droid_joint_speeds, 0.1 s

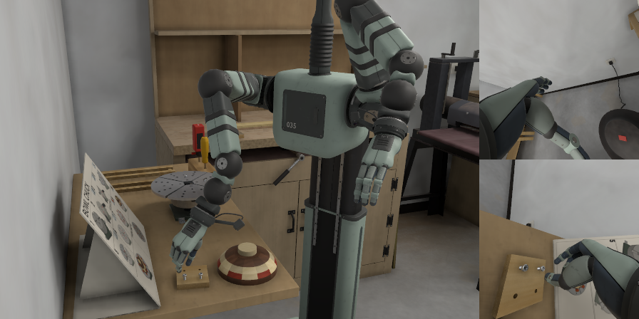R joints 106 -13 31 83 42 16 -6, 561 -43 58, 4 -28 -96, 98 18 -1, 12, tips 13 22 105, 13 57 105, 6 36 62, -8 34 56. L joints 159 -13 -51 132 -41 -3 -12, 416 353 318, -1 0 -100, -98 -18 0, 81, tips 13 31 88, 18 -110 90, 4 -111 90, -11 -111 88. Torso joints 820. Base. Camera 1191 690 654, -71 -63 -32, -66 75 1

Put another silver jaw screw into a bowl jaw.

[-0.15, -0.04, -0.06, -0.08, -0.03, 0.07, 0.01, 0.85, 0.000, 0.000, 0.000, 0.000, 0.000, 0.000, 0.000, 0.000, 0.000, 0.000, 0.000, 0.000, 0.00, 0.00, 0.00, 0.00, 0.00, 0.00, 0.00, 0.00, 0.000, 0.000, 0.000, 0.000, 0.000, 0.000, 0.000, 0.000, 0.000, 0.000, 0.000, 0.000, 0.000, 0.000, 0.000, 0.00]
